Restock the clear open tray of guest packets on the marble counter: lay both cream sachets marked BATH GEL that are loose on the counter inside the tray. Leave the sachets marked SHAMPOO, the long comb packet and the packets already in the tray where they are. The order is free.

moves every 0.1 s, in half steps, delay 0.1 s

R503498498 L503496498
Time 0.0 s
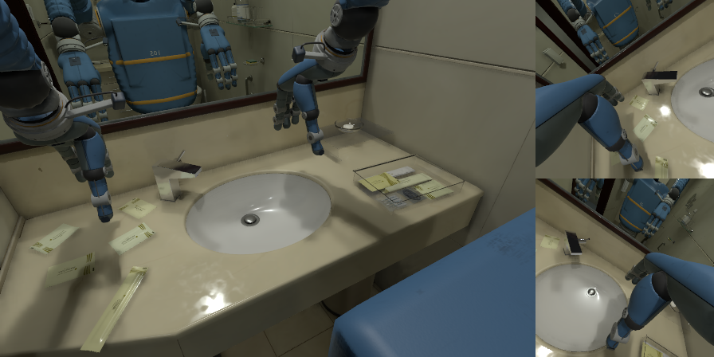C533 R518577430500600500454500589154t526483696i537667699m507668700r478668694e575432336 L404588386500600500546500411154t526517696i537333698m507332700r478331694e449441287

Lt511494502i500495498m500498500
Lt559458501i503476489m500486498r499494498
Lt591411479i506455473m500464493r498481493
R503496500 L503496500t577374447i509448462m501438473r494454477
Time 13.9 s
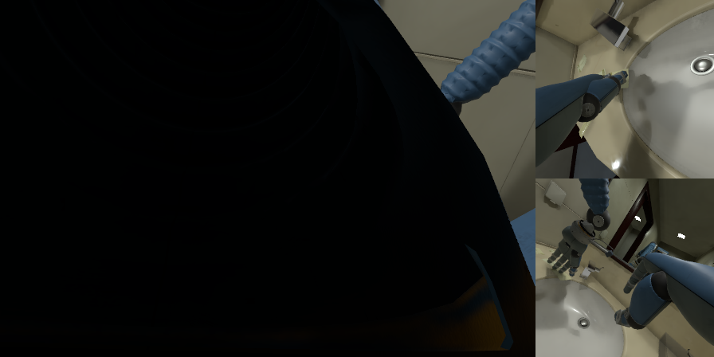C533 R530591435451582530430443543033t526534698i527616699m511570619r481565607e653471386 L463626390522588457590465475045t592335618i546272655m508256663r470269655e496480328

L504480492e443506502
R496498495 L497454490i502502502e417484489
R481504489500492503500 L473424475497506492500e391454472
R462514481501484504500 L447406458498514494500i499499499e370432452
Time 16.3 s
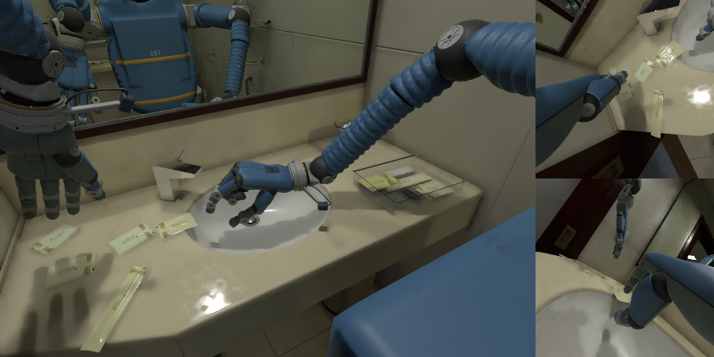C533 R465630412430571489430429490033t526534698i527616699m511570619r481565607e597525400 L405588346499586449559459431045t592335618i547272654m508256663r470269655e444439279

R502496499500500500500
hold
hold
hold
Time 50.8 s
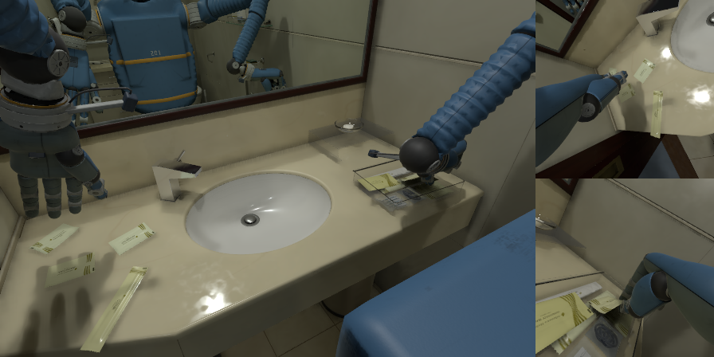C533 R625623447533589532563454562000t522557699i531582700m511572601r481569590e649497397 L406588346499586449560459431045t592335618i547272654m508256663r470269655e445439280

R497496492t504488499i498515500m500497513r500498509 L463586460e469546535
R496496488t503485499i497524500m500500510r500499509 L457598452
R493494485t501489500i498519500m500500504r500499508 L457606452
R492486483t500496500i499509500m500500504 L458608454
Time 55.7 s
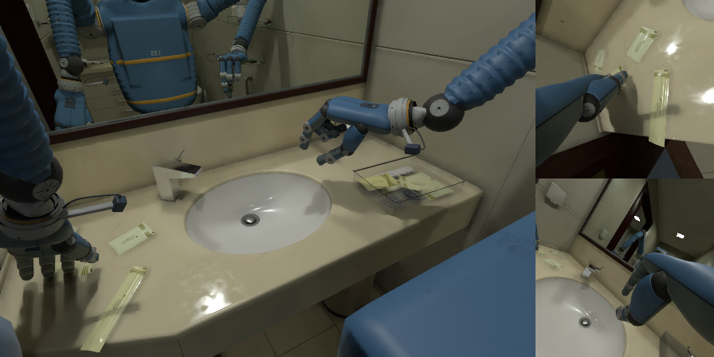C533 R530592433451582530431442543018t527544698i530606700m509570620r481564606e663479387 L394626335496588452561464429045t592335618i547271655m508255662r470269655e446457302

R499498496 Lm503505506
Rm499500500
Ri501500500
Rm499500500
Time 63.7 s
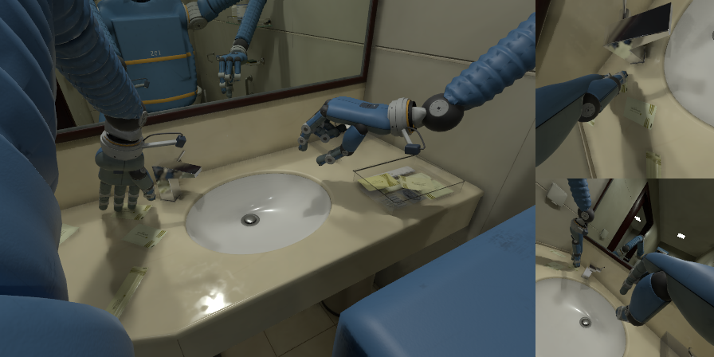C533 R530592433451582530430442543018t527544698i537605700m503570620r481564606e663480386 L405623393492586449552460425045t592335618i547271654m512256663r470269655e448482318

L511466410499538498500m496499499
L512482396500542497500m496499499
L513492390498544497500e472442445
L513496390498544497500
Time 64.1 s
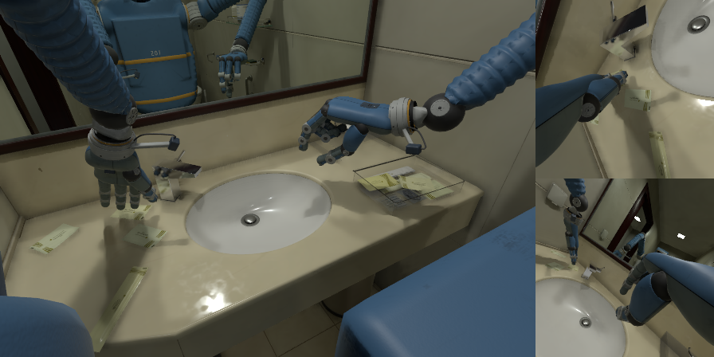C533 R530592433450582530430442543018t527544698i537605700m503570620r481564606e663480386 L406617382482586452537460416045t592335618i547271654m509256663r470269655e447468310

L514498392498542497500
L515512399498538497500
L515528412498532497500
L509540437496522498500
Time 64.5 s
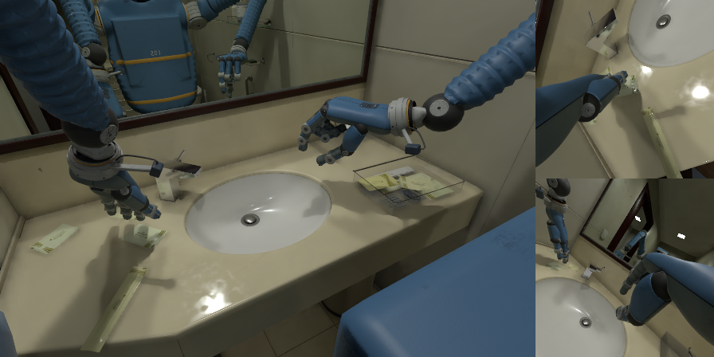C533 R530592433451582529430442543018t527544698i537605700m503570620r481564606e663480387 L407617366472586458515461409045t592335618i547271654m508256663r470269655e447457302

L504542463
L502534483
L499524493
L500512497
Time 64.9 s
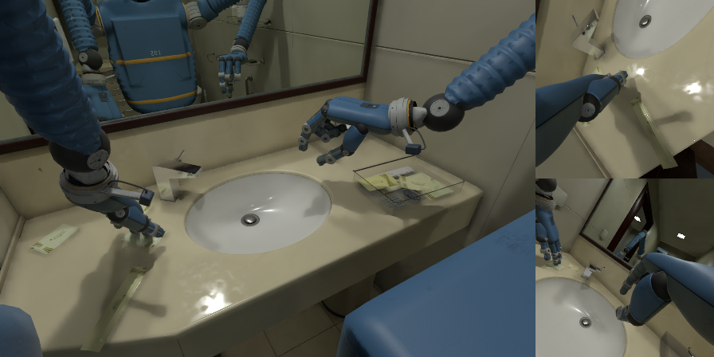C533 R530592433451582530430442543018t527544698i537605700m503570620r481564606e663480387 L408623358468586460506460409045t592335618i547271654m508256663r470269655e449457304

L501506494
hold
hold
hold
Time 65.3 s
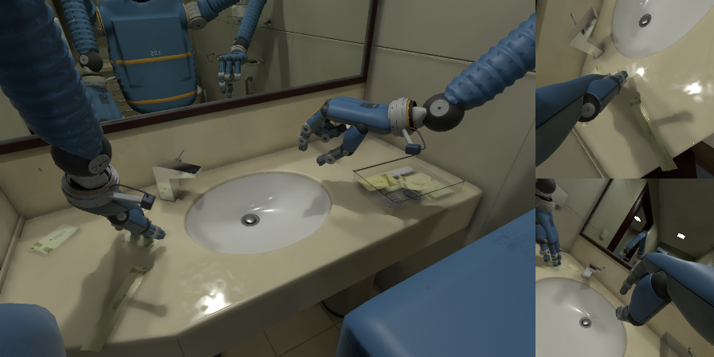C533 R530592433451582530430442543018t527544698i537605700m503570620r481564606e663480387 L408624359469586461506461408046t592335618i547271654m507254661r470269655e451458305

L501502494
L502502493496502501500
L505504493m501502502
L508504494497500502500
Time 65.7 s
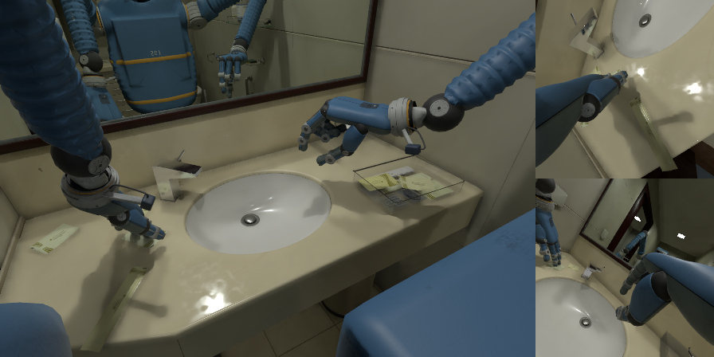C533 R530592433451582530430442543018t527544698i537605700m503570620r481564606e663480387 L408624359468586461506461408046t592335618i547271654m507254661r470269655e451458305

L512504493496494501500
L518504494496488501500m502502503
L525504493496480501500m503502503
L532504495496472501500
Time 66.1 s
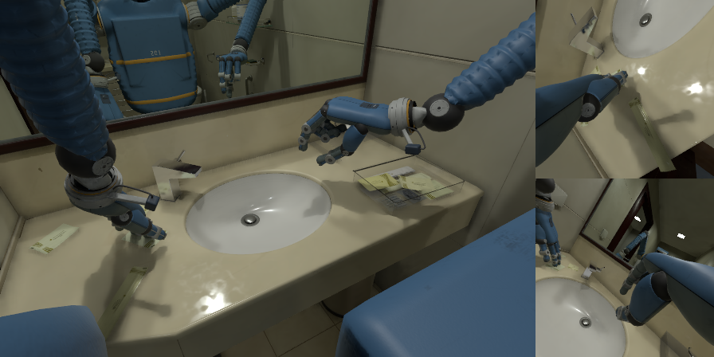C533 R530592433451582530430442543018t527544698i537605700m503570620r481564606e663480387 L409624358469586460508461408046t592335618i547271654m507255661r470269655e455458307

L540504499494464499500
L544504501493460501500
L545504502493456501500m501504504
L546506507493456501500m501504504
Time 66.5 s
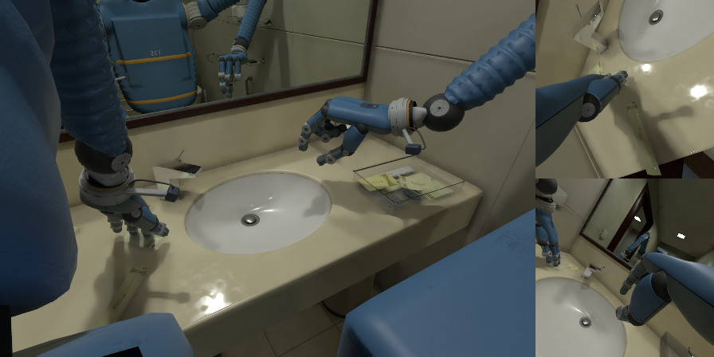C533 R530592433451582530430442543018t527544698i537605700m503570620r481564606e663480387 L415624359475586456524461411046t592335618i547271654m508254661r470269655e462458311

L546506510494456499500
L544506514493458498500
L542504515493458498500m501503504
L539504517493456498500
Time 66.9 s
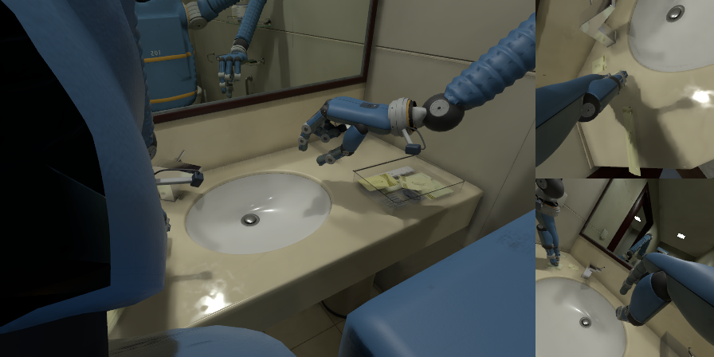C533 R530592433451582530430442543018t527544698i537605700m503570620r481564606e663479387 L422625361485586451544462419046t592335618i547271654m509255661r470269655e470460314

L537504521492456496500m500504505
L538504526492456496500
L536504530492456496500
L534506530492456496500m500504505
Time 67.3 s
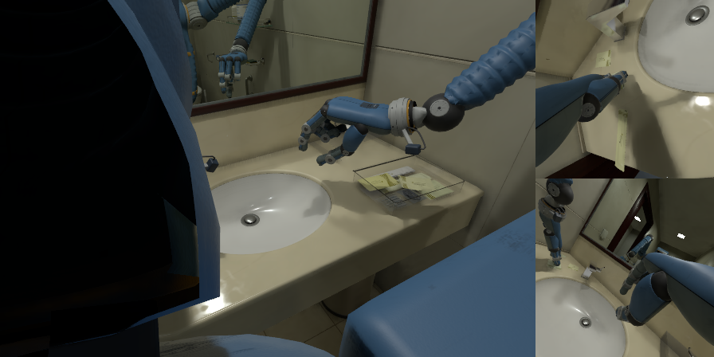C533 R530592433451582530430442543018t527544698i537605700m503570620r481564606e663479387 L428625365496586449561462431046t592335618i547271654m508255662r470269655e473463317

L529506530493454495500
L528506532493454495500
L526506536493454495500m501504504
L523506538493456495500m501504504
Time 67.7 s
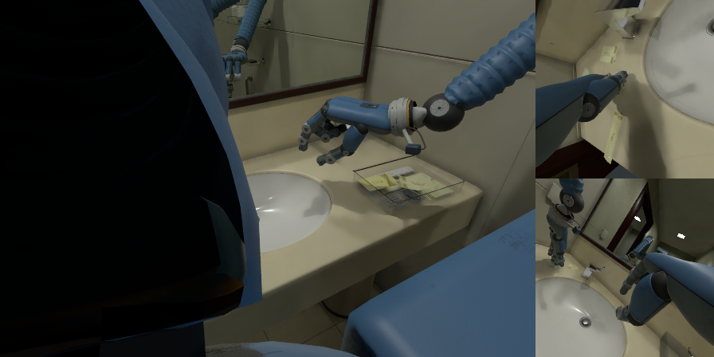C533 R530592433451582530430442543018t527544698i537605700m503570620r481564606e663479387 L434625370507585449576462447046t592335618i547271654m507255663r470269655e476467321

L521506537495458494500
L515504532495464494500m501503503
L511504524497470492500
L508504517497478492500m502502502
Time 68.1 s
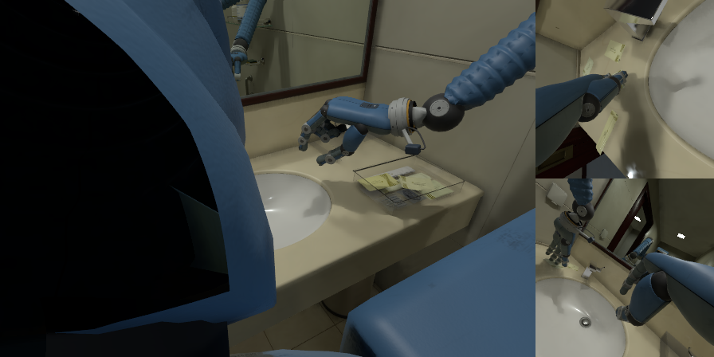C533 R530592433451582530430442543018t527544698i537605700m503570620r481564606e663479387 L437625377517585451586463466045t592335618i547271654m507256664r470269655e477474324

L505504509497484492500m502501501
hold
hold
Lm501501501
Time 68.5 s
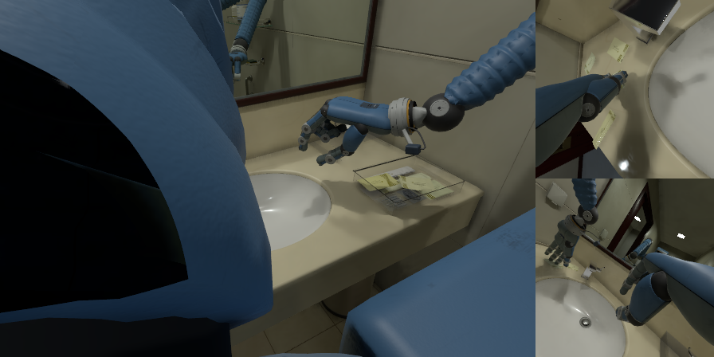C533 R530592433451582530430442543018t527544698i537605700m503570620r481564606e663479387 L438625380522585453589463474045t592335618i547271654m508256663r470269655e477477326

L501504494
hold
Lm501500501
L501496494
L498480494
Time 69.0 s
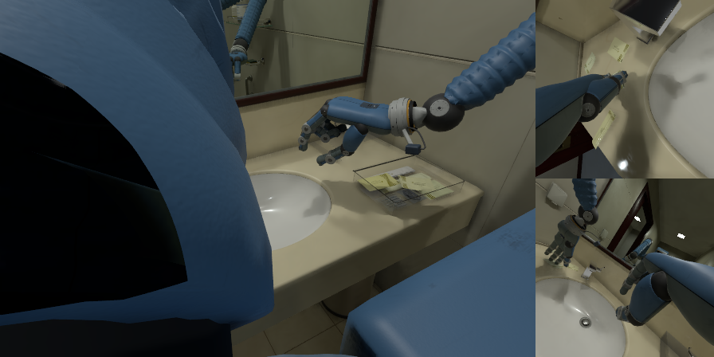C533 R530592433451582530430442543018t527544698i537605700m503570620r481564606e663479387 L439625380522585453589463474045t592335618i546271654m508256663r470269655e477477326

L489464496498506491500m501501500
L471448502501516492500
L452448507502528493500m499499499
L439464513502538496500
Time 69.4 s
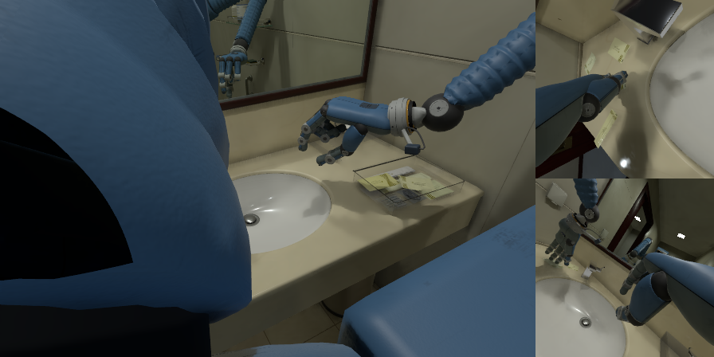C533 R530592433451582530430442543018t527544698i537605700m503570620r481564606e663479387 L437622380523584452588460473045t592335618i547271654m509257664r470269655e475474324

L428484516500542497500m499499499
L422496518502546499500
L420500515502548499500
L420500515504548499500
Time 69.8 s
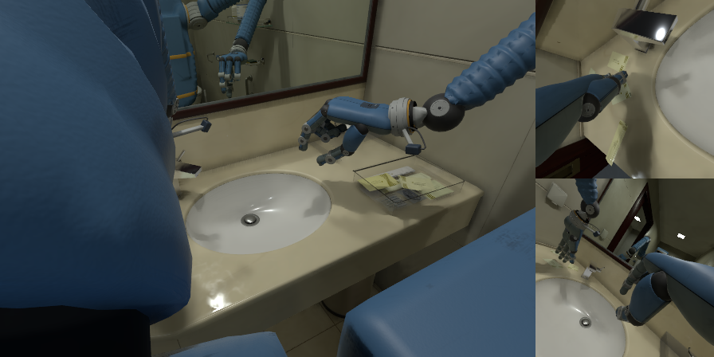C533 R530592433451582530430442543018t527544698i537605700m503570620r481564606e663479387 L427618382514584448579458455046t592335618i547271654m508255662r470269655e467473322

L422500514503548500500
L422500514504548502500
L422502514504550502500
L422500514506550501500e425526480
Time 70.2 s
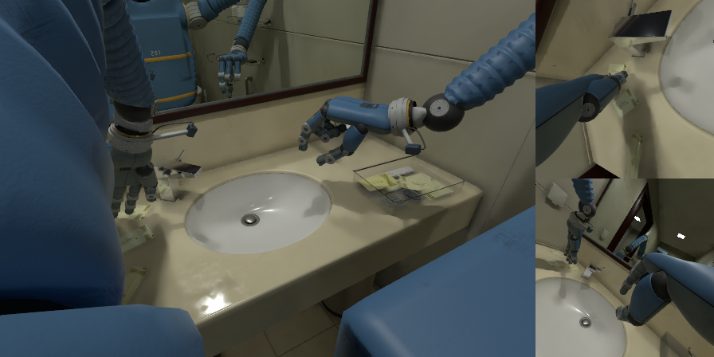C533 R530592433451582530430442543018t527544698i537605700m503570620r481564606e663479386 L414618385501584446564458436046t592335618i547271654m508255662r470269655e458474319

L424508514504546499500
L429524510504542499500
L444538506503534500500
L466546502
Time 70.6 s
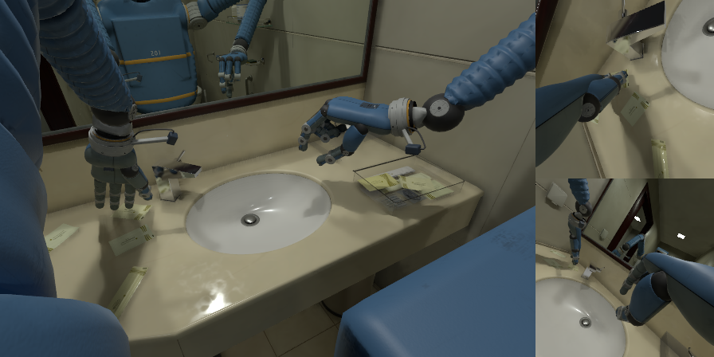C533 R530592433450582530430442543018t527544698i537605700m503570620r481564606e663480386 L402619388488585449545459421046t592335618i547271654m508255662r470269655e448476315

L484542500
L498530497
L502526493
Lm502500501
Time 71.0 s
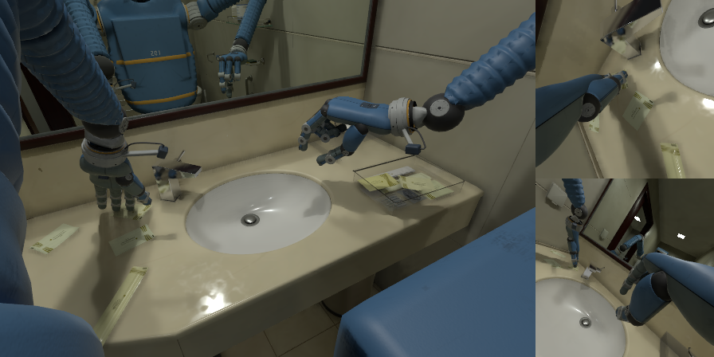C533 R530592433450582530430442543018t527544698i537605700m503570620r481564606e663480386 L397625390483586453537462416046t592335618i547271654m506255662r470269655e445480315

L501516494
Lm503501501
hold
Lm503501501
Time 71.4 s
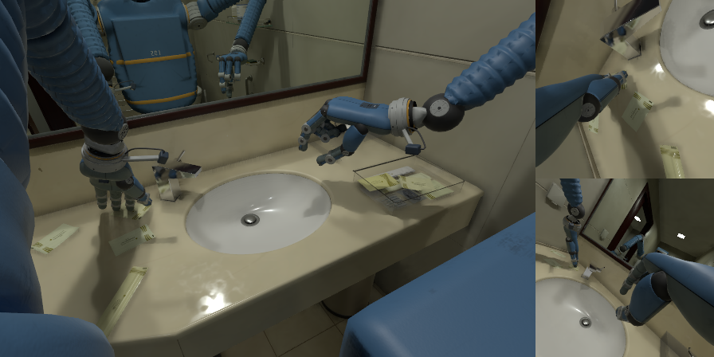C533 R530592433451582530430442543018t527544698i537605700m503570620r481564606e663480387 L397626390482588456537465414046t592335618i546271654m506255662r470269655e446479316

Li502500500m503501501
hold
L502508496m503502501
L504506499m503502502
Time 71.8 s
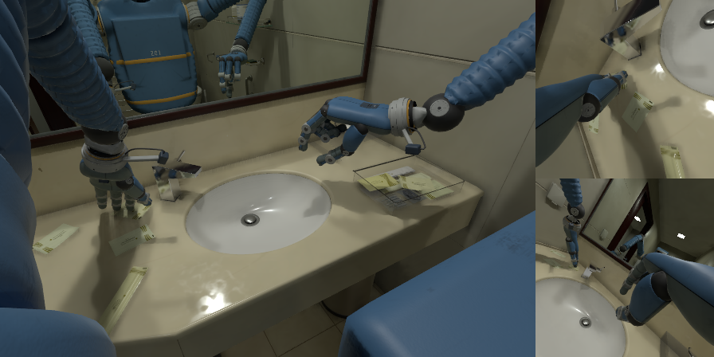C533 R530592433451582530430442543018t527544698i537605700m503570620r481564606e663480387 L397626390482588456538465414046t592335618i546271654m508255662r470269655e446479316

L509504505i502500500
L514506512
L526506513i502500500
L539506510m503501501
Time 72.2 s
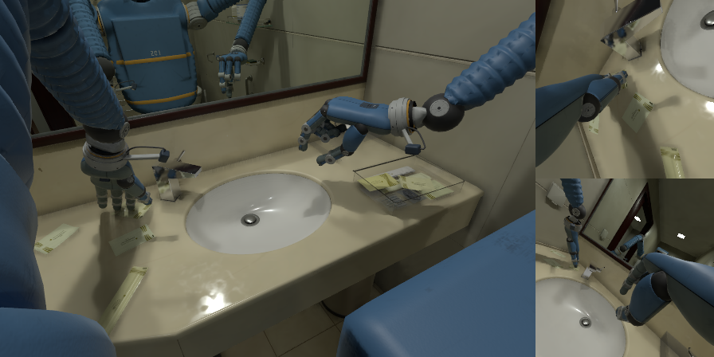C533 R530592433451582530430442543018t527544698i537605700m503570620r481564606e663480387 L397626391482588455538464415045t592335618i547271654m507256663r470269655e446480316

L552504502m504500501
L560504496
L563502489
L560502486
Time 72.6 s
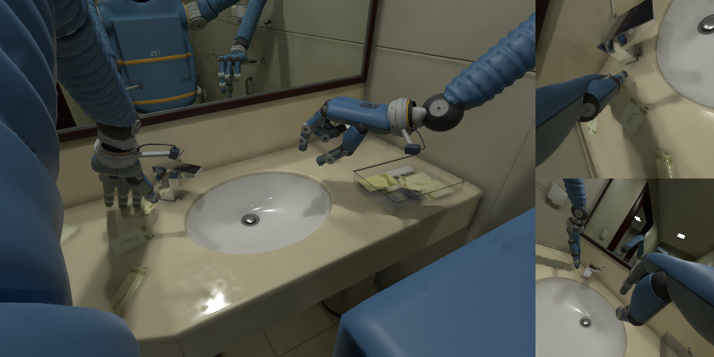C533 R530592433451582530430442543018t527544698i537605700m503570620r481564606e663480386 L403626393482587454539464416046t592335618i546270653m507254661r470269655e450479318

L559504484i503501501m504503503
L558504483i502501502m504503503
L558504483
L559504481493500495500i501502502
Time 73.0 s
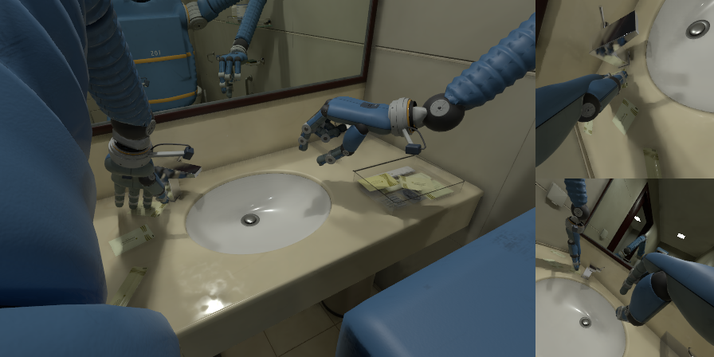C533 R530592433451582530430442543018t527544698i537605700m503570620r481564606e663479386 L411625391482587454539463416046t592335618i548270653m508255662r470269655e456476319

L559504481
L560504483492498496500m503503503
L559502484492498496500
L560504486492496496500i501501501
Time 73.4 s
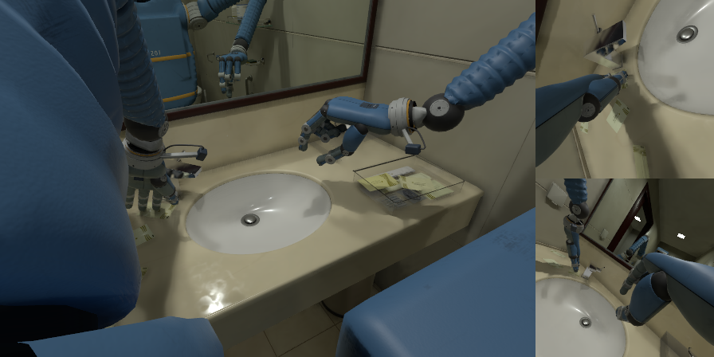C533 R530592433451582530430442543018t527544698i537605700m503570620r481564606e663479386 L419625389482587454539463416046t592335618i548271654m508255662r470269655e463473320

L557504485
L556504487492496496500
L547504488i500501501
L540504489m502502502
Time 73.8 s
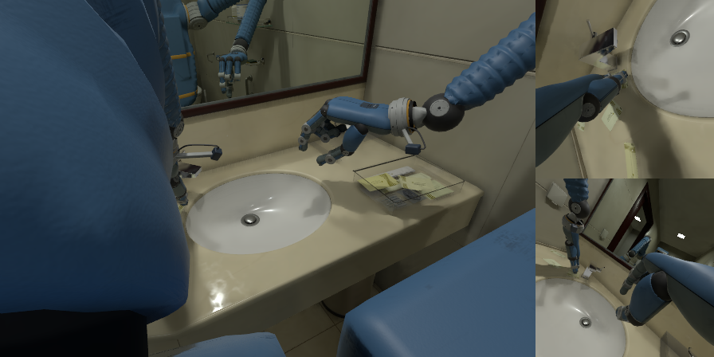C533 R530592433451582530430442543018t527544698i537605700m503570620r481564606e663479387 L427625388483587453541463417045t592335618i548271654m508256663r470269655e469471321

L528504490493500495500
Lm502501502
Lm503501502
hold
